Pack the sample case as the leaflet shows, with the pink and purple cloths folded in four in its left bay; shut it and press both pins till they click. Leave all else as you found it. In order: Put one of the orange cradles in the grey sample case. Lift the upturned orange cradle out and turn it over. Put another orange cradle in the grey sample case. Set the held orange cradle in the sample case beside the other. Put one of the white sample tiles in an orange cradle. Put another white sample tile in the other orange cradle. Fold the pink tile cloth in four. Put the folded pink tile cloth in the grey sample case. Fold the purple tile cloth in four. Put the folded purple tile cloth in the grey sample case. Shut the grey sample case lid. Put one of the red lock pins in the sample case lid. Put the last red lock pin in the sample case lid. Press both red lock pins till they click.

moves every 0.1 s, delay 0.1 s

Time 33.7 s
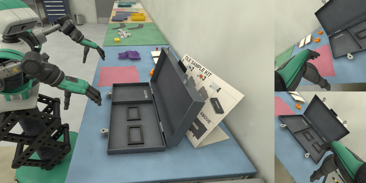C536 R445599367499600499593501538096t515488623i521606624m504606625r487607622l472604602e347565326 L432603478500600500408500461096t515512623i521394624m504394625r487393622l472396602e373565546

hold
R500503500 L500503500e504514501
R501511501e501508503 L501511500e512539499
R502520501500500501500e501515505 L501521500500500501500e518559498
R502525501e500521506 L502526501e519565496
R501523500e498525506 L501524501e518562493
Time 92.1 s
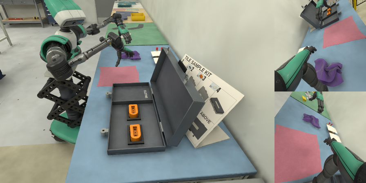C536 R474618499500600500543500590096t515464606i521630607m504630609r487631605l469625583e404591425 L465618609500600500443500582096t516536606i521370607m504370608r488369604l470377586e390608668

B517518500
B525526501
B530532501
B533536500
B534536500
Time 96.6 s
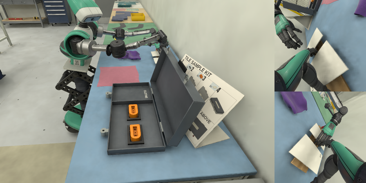C536 R556629562542591503492500600096t515473614i521621614m504622615r488623612l472618591e467594501 L554648608542591503492500600096t515526615i521380615m504379617r488379613l472383593e455615652

Lt500497502i500503502m500503502r500502502l500503503
Lt500495503i500505504m500506504r500504503l500505504
Lr500505503l500505504
Li500505503m500505503r499505503l500505504
Lt500498501i500507504m500505503r499504503l500505504
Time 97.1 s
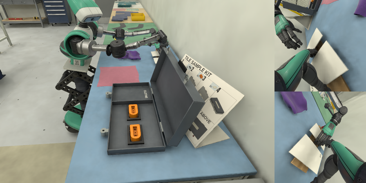C536 R556629562542591503492500600096t515473614i521621614m504622615r488623612l472618591e467594501 L554648608542591503492500600096t515522617i521384619m504385620r488384616l472389597e455615652

Lt500498501m500505503r500504503
Lt500497502i500505503m500505503r500504503l500505504
Lt500500501i500500499m500505502r500505503l500506504
Lt500502499m500505502r500506503
Lm500505501r500506502
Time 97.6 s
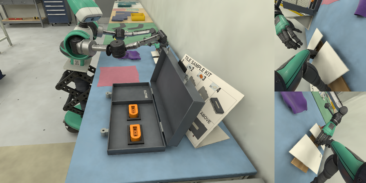C536 R556629562542591503492500600096t515473614i521621614m504622615r488623612l472618591e467594501 L554647608542591503492500600096t515521619i521389621m504393625r487391621l472397603e455615652

Li500498499m500504500r500506501l500502501
Li500497499m500505500r500505500l500503502
Lm500505500r500501500
Lm500505500r500498500l500503501
Lt500494502i500502500m500501500r500501500l500497498
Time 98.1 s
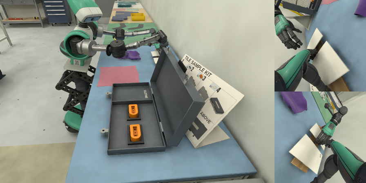C536 R556629562542591503492500600096t515473614i521621614m504622615r488623612l472618591e467594501 L554647608542591503492500600096t515523618i521386620m504398625r487397622l472401605e455615652

Lt500490504i500504502m500502501r500501500
Lt500488504i500505502m500503501
Lm500506501r500503501
R500500501 L500499500i500503501m500508500
R501507507 L500493500e501494502
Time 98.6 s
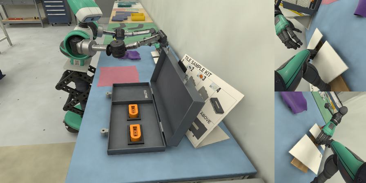C536 R556629562542591503492500600096t515473614i521621614m504622615r488623612l472618591e467594501 L554647609542591503492500600096t516515621i521389621m504396625r487394621l473402605e455615652

R501513514 L500487499t498495501
R501515515 L500483500t496495501r501504501
R501512513 L499482500
R501506507500500499500 L498474500
L495468501
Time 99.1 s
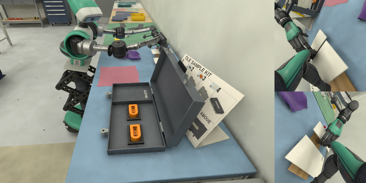C536 R557635568542591503492500600096t515473614i521621614m504622615r488623612l472618591e468597505 L554641608542591503492500600096t516515621i521389621m504396625r487395621l473402605e456612652

R498501500 L482466503t496496501m500506501
L466473507
Rm501502500 L453483511m500509501e478512544
Rm500501500 L448490513e473511545
L447493512
